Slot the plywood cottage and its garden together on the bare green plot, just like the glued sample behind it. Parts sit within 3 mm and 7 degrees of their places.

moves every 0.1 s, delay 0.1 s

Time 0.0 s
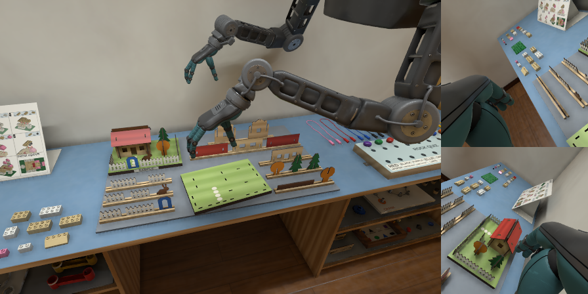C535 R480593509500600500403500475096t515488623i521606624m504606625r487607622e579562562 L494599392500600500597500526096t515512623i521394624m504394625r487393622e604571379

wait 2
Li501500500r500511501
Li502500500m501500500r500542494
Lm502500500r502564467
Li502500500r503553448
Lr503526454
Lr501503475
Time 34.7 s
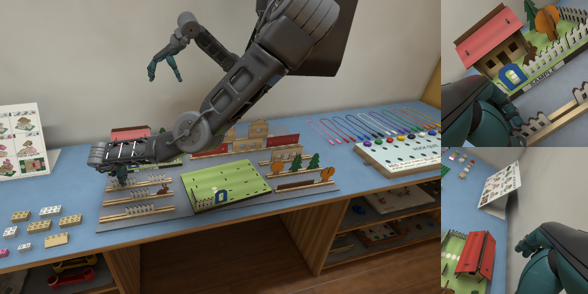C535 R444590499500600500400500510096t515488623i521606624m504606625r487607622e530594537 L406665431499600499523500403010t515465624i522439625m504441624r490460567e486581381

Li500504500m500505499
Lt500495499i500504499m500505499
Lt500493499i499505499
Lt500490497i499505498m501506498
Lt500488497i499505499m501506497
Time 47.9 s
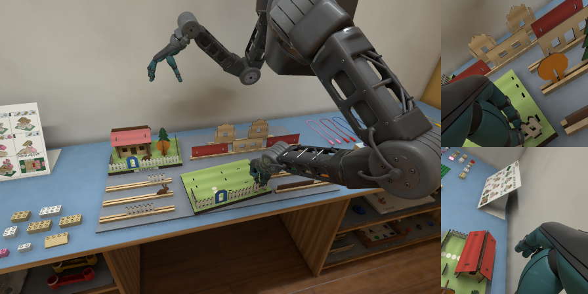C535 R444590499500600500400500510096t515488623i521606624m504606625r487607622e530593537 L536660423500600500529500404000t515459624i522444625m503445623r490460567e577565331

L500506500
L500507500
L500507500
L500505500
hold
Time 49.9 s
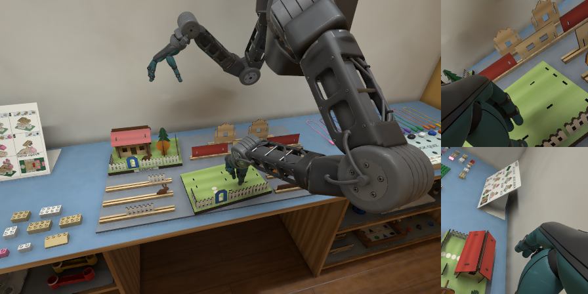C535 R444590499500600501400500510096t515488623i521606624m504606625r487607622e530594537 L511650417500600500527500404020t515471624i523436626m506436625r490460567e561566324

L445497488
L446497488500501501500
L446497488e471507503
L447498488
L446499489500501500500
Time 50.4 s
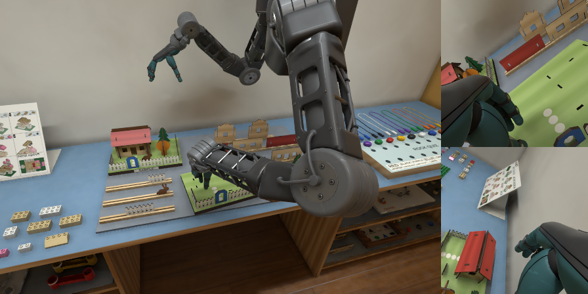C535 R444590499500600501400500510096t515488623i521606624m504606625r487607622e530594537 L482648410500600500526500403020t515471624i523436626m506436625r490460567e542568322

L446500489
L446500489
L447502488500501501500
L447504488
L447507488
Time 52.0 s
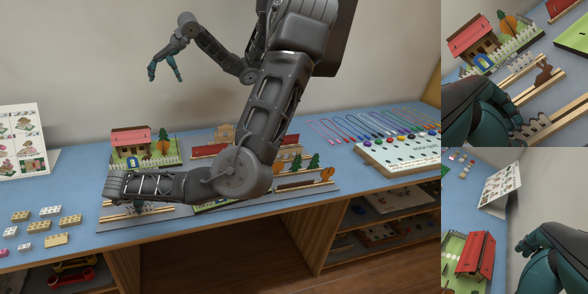C535 R444590499500600500400500510096t515488623i521606624m504606625r487607622e530594537 L430665398499600500523500403020t515471624i523436626m506436625r490460567e510583344

Lt500493500i498503500m498504501
Lm498505499
Lt500492500i499504500m498505499
Lt501491499i500505499m499506498
Li500506499m500505499
Lt501495499i499506499m500505499
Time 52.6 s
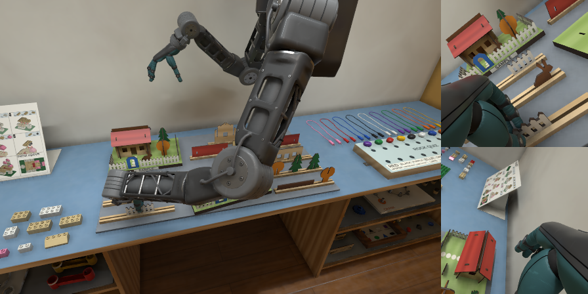C535 R444590499500600500400500510096t515488623i521606624m504606625r487607622e530594537 L430665398499600500523500403004t516461624i522441625m504442624r490460567e510583344

Lt500495499i499506499m500506498
Lt500493497i499507497m500507497
Lt500491497i499507497m501507496
Li500507497m501507496
Lt500487495i500507497
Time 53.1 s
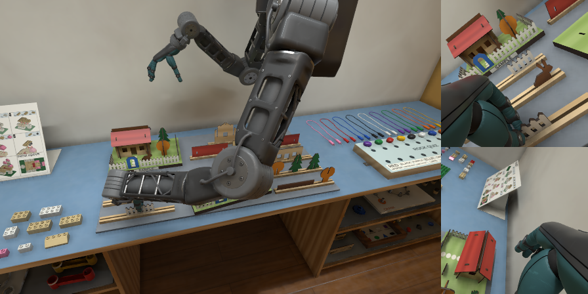C535 R444590499500600500400500510096t515488623i521606624m504606625r487607622e530594537 L430665398499600500523500403000t516461624i521446624m504446624r490460567e510583344

Lt501485494
L500499500
L500491500
L502482501500501500500
L510474504500504500500
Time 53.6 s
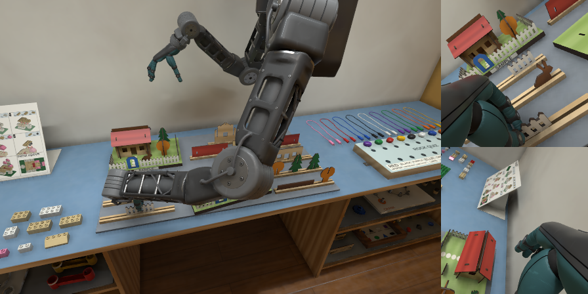C535 R444590499500600500400500510096t515488623i521606624m504606625r487607622e530594537 L430663398499600500523500403000t516460624i521446624m504446623r490460567e510582344

L522472508500509500500t499496499i499505498m500505498
L536476512500514499500t499493498
L545482516500517499500t499490497
L549488518500519499500t500487496m500506498
L549491518500520499500t500486495m500506497
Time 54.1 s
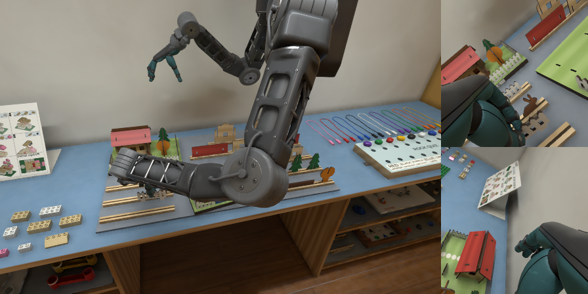C535 R444590499500600500400500510096t515488623i521606624m504606625r487607622e530594537 L444651403499600499504499400000t516461624i521446624m504447623r490460567e515578335

L548493518500520499500t500485495i500505499
L548495518500520500500
L549497518500520499500
L549497518500519499500
L549498518500519499500
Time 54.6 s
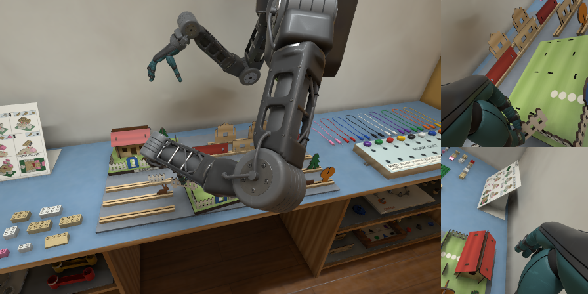C535 R444590499500600500400500510096t515488623i521606624m504606625r487607622e530594537 L470647413499600499468499405000t516459624i521444625m503447623r490460567e520576331

L549499518500519499500
L548499518500520499500
L548500518500520500500
L548501517500519500500
L549501518499519499500
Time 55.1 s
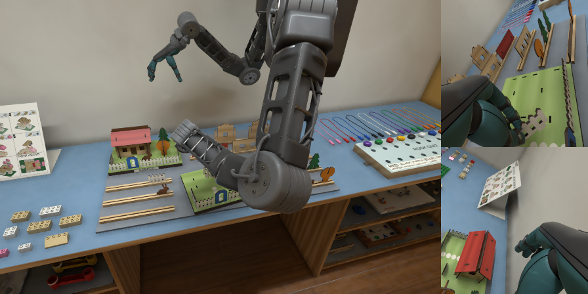C535 R444590499500600500400500510096t515488623i521606624m504606625r487607622e530594537 L499647424499600499433498425000t516459624i521444625m503447623r490460567e523579334

L549502518499520499500
L548504518500520499500
L548507517500519499500
L548509517500519499500
L545515517500518500500
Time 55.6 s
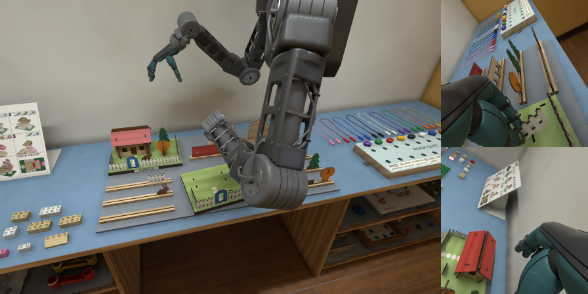C535 R444590499500600501400500510096t515488623i521606624m504606625r487607622e530594537 L525649434499600498411499454000t516459624i521444625m503447623r490460567e525587344

L539520515500516500500
L525521509500510500500
L511518504500504499500
L503511500
L500503500500500500500
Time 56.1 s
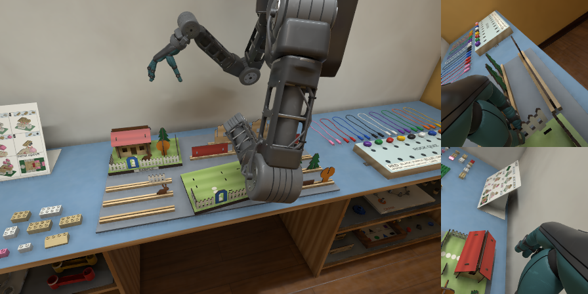C535 R444590499500600501400500510096t515488623i521606624m504606625r487607622e530594537 L539658439499600498404499472000t516459624i521444625m503447623r490460567e526591351

L500500500
hold
hold
L499500500499502500500
L499501500499503500500
L499501501498504500500
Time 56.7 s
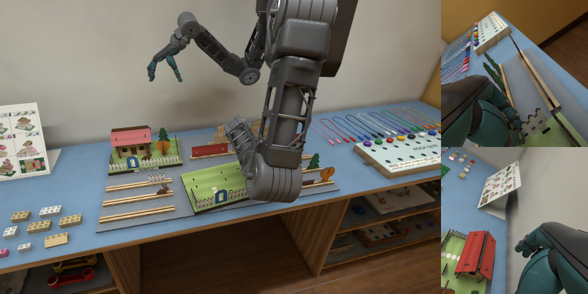C535 R444590499500600500400500510096t515488623i521606624m504606625r487607622e530594537 L539659439499600498404499473000t516459624i521444625m503447623r490460567e526592352

L500501500498504500500
L500500501498505500500
L500501500498505500500
L499501501498504500500
L500501500499503499500
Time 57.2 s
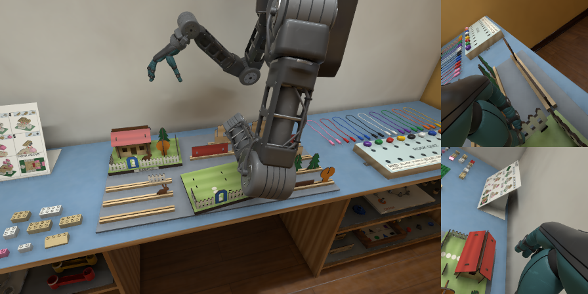C535 R444590499500600500400500510096t515488623i521606624m504606625r487607622e530594537 L538660439499600494402498481000t516459624i521444625m503447623r490460567e524593355

L500501500499502499500
L500502500
L500504500
L500506500
L500507500
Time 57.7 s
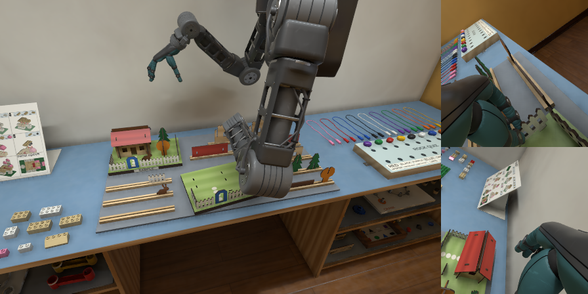C535 R444590499500600500400500510096t515488623i521606624m504606625r487607622e530594537 L538661439500600493401499484000t516459624i521444625m503447623r490460567e523594357

L500507500
L500505500
hold
hold
Lt498498499i500505498m501502499
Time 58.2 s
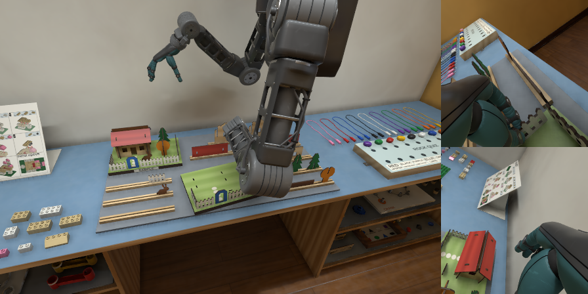C535 R444590499500600500400500510096t515488623i521606624m504606625r487607622e530594537 L539663439500600493401499484000t516459624i521444625m503447623r490460567e523594358

Lt499499500i500502500m500501500
Lt500501500i500499500m500499500
L499499500t500502499i499496500m499497500
L500492500t500504499i499494500m499494500
L499483500t499510499i501490500m500489501e502498496
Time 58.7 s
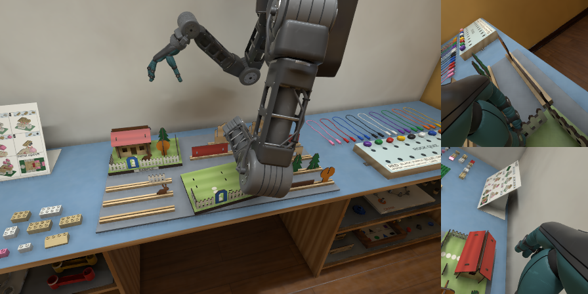C535 R444590499500600500400500510096t515488623i521606624m504606625r487607622e530594537 L538663439500600493401498484003t516462625i521443625m503446623r490460567e523594357

L494479500500498501500t499509500i502495500m502492502
L487481500500494501500t499506501i503498500
L475485499501488500500m503499501
L466489499501484500500m502499500
L460493499501482501500t500499500
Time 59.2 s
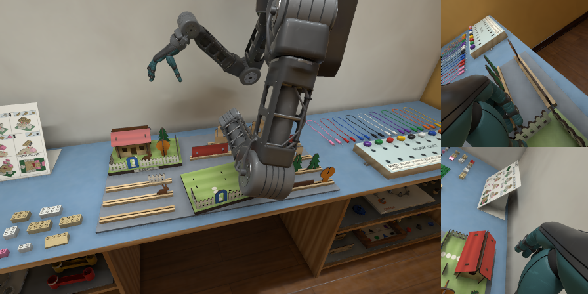C535 R444590499500600500400500510096t515488623i521606624m504606625r487607622e530594537 L531653439500600494404498472020t515471625i523436625m506436625r490460567e522591352

L459495501501481501500
L458497501500481500500
L458498500500481500500
L458499500501481501500
L459500499501481502500
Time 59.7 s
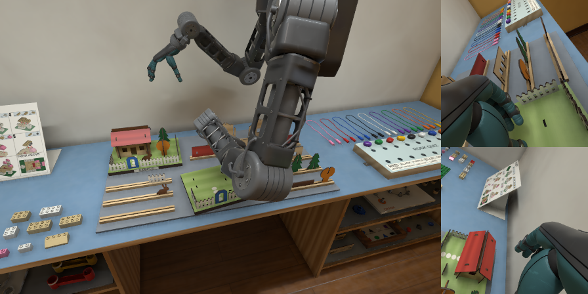C535 R444590499500600500400500510096t515488623i521606624m504606625r487607622e530594537 L511651439501600494417498444020t515471625i523436625m506436625r490460567e520589349

L459500500501481501500
L458500500501481501500e500501501
L458500500501481501500e500501502
L460501500501481501500
L459501500500481501500
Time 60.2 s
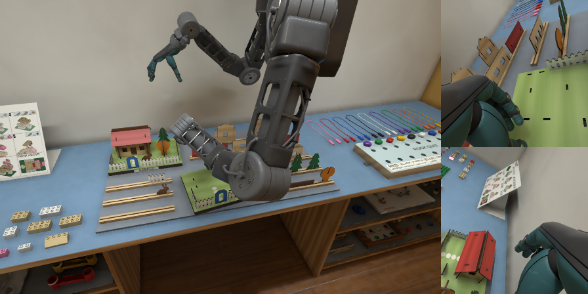C535 R444590499500600500400500510096t515488623i521606624m504606625r487607622e530594537 L486651438501600497445498416020t515471625i524436625m506436625r490460567e518588349

L458501500500480501500
L458501500501480501500
L459502500501481501500
L459503500501481502500
L458503500501481502500
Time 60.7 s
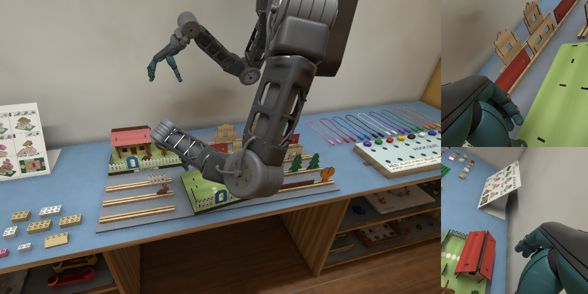C535 R444590499500600500400500510096t515488623i521606624m504606625r487607622e530594537 L466652438501600498475498403020t515471625i524436625m506436625r490460567e516589352

L459504500500481501500
L459505500500481501500
L460507500501482501500
L464511500501483501500
L473515500500488501500
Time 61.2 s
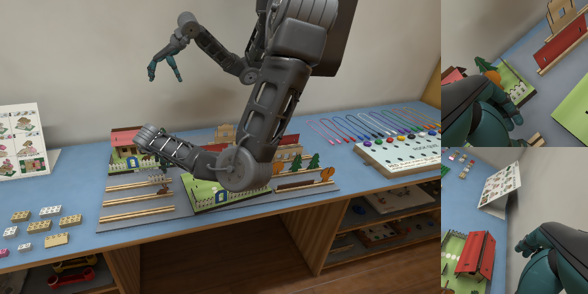C535 R444590499500600501400500510096t515488623i521606624m504606625r487607622e530594537 L444655438500600499510499400020t515471625i524436625m506436625r490460567e511590359

L485520500500493501500
L494520500
L498518499
L500511500
hold
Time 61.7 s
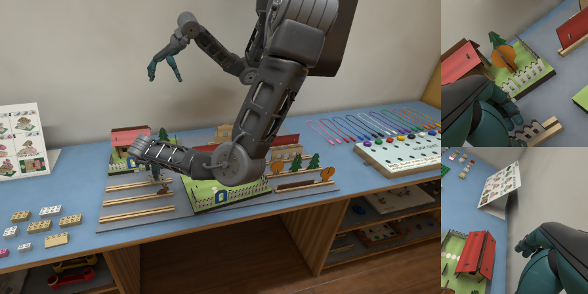C535 R444590499500600501400500510096t515488623i521606624m504606625r487607622e530594537 L436664438500600500522500403020t515471625i524436625m506436625r490460567e509592365

hold
hold
Lt501493500i498503500m498504501
Lt501491499m498504500
Lt501491499i498503500m498505499
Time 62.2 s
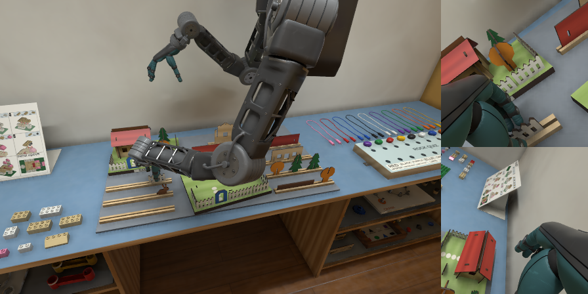C535 R444590499500600500400500510096t515488623i521606624m504606625r487607622e530594537 L436665438499600500522500403016t515468625i523437626m505437626r490460567e509592365

Lt501491498i499504499m499506498
Lt501494499i500505499m500506498
Li500505499m500505499
Lt500496499i500504499m500505498
Lt500493498i500504499m500505498
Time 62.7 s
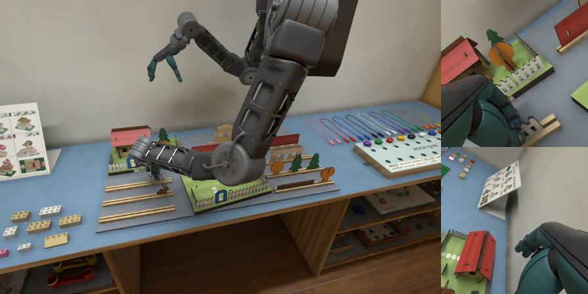C535 R444590499500600500400500510096t515488623i521606624m504606625r487607622e530594537 L436665438499600500522500403002t516460624i521443625m504443624r490460567e509592365

Lt500491497i500504499m500506498
Lt500489497
Lt500488496
Lt500487495i499504499m501507496
L500499500
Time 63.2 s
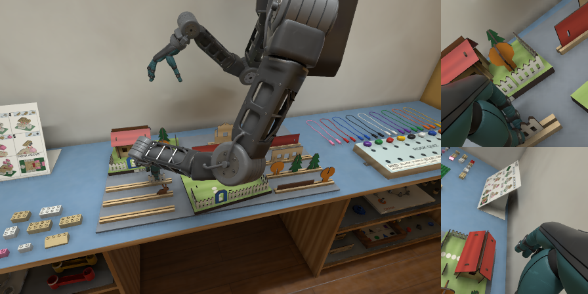C535 R444590499500600500400500510096t515488623i521606624m504606625r487607622e530594537 L436665438499600500522500402000t516459624i522444625m504444624r490460567e509592365

L500492500
L502485501
L511482503500505500500
L522483505500510500500
L533486507500515500500t498498499i500507497m500505498
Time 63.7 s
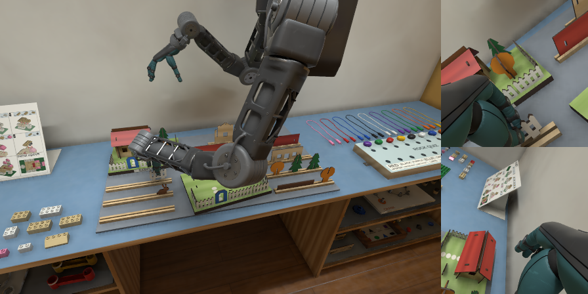C535 R444590499500600500400500510096t515488623i521606624m504606625r487607622e530594537 L439659438499600500517500402000t516458624i521443625m504445623r490460567e510591362

L539490508500518499500t498497498
L541493509499519499500t498495498
L542494509500519499500t498491497i500506498m500505498
L542496509500519499500t498488496m500506498
L542497508500519499500
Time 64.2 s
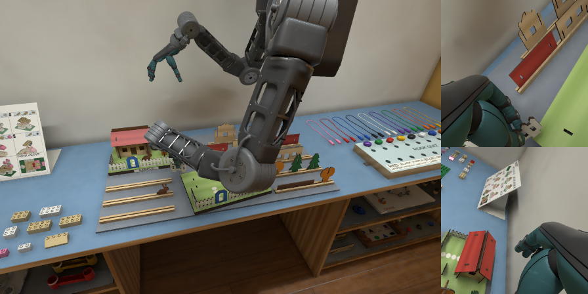C535 R444590499500600500400500510096t515488623i521606624m504606625r487607622e530594537 L460654443499600499485499401000t515461624i522445624m504447623r490460567e514591357

L541497509500519500500
L541498509500519500500e505502501
L541498509499519499500e505503503
L542498510499519499500
L542499509500519499500
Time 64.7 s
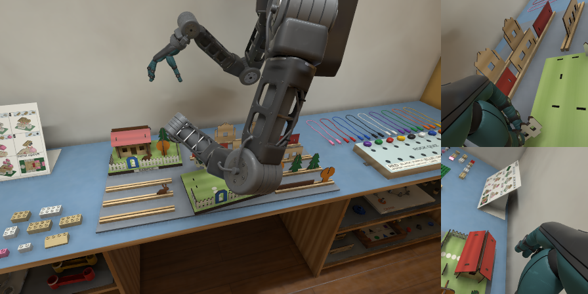C535 R444590499500600500400500510096t515488623i521606624m504606625r487607622e530594537 L482653448499600499451498413000t515460624i522445624m504447624r490460567e516591356

L542499508500519499500
L541499509500519500500
L541500509500519500500
L541500509499520499500
L541501509499519499500
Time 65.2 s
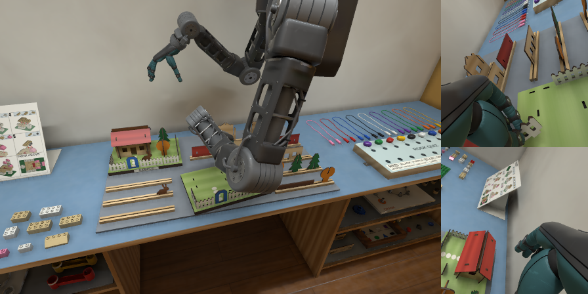C535 R444590499500600500400500510096t515488623i521606624m504606625r487607622e530594537 L505653453499600499424498435000t515460624i522445624m504447624r490460567e517593359

L541502509500519499500
L541504509500519499500
L538507508500518500500
L534509508500516500500
L524512505499511500500
